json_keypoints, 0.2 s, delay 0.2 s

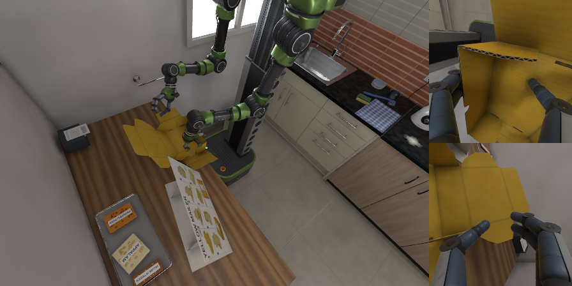R 572 -78 1024, 81 49 -33, 47 -20 86, 35, tips 0 -27 145, 12 25 146, -12 25 146. L 452 118 882, -39 -12 -91, 92 6 -40, 96, tips 0 57 146, 12 -56 147, -12 -56 146. Base. Camera 831 674 1834, -40 -42 -81, -81 57 11
{"right": {"points": [475.0, -136.1, 1064.0, 559.0, -72.2, 1000.6, 585.1, -83.3, 1047.8], "thumb": [0.0, -26.8, 145.3], "index": [11.5, 25.3, 146.4], "middle": [-11.5, 25.3, 146.4]}, "left": {"points": [498.1, 132.7, 991.8, 505.0, 121.3, 859.2, 398.5, 114.4, 905.1], "thumb": [0.0, 57.3, 145.6], "index": [11.5, -55.6, 146.9], "middle": [-11.5, -56.4, 146.4]}, "base": [0.0, 0.0, 0.000]}

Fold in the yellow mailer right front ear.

{"right": {"points": [490.5, -115.6, 1077.9, 573.6, -76.2, 996.0, 601.5, -114.5, 1024.6], "thumb": [0.0, -26.5, 145.2], "index": [11.5, 25.7, 146.4], "middle": [-11.5, 25.7, 146.4]}, "left": {"points": [498.3, 133.4, 983.1, 501.2, 121.7, 850.0, 395.2, 114.5, 900.2], "thumb": [0.0, 59.6, 145.9], "index": [11.5, -55.2, 146.9], "middle": [-11.5, -55.3, 147.6]}}
